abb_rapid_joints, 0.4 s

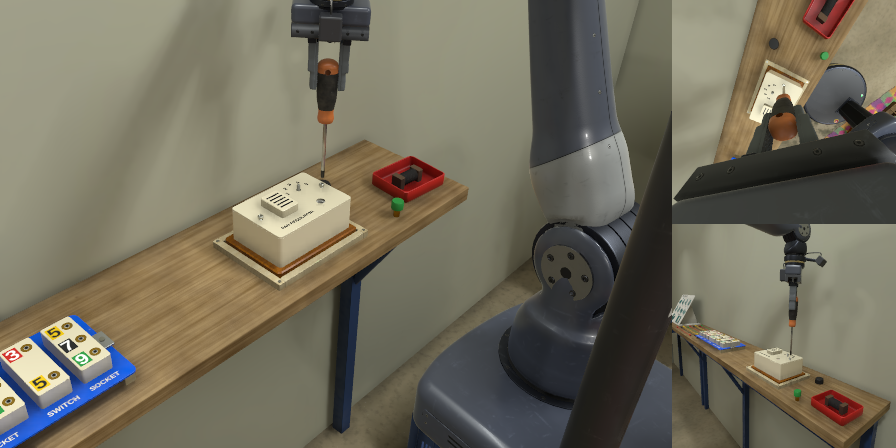R joints 0 29 69 1 82 -140, 541 3 266, 1 1 -100, -65 -76 -1, 31. Torso joints 524. Base. Camera -242 671 720, 61 -55 -57, -64 -76 4
MoveAbsJ [0.0,28.7,68.8,0.6,81.9,-139.7], vmax, fine, tool0;
g_MoveTo 30.9;
Set_torso [524.5];
Set_base [0.0,0.0,0.0];

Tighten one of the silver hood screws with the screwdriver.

MoveAbsJ [-0.1,29.3,70.6,0.5,79.5,-137.6], vmax, fine, tool0;
g_MoveTo 21.6;
Set_base [0.0,0.1,0.0];
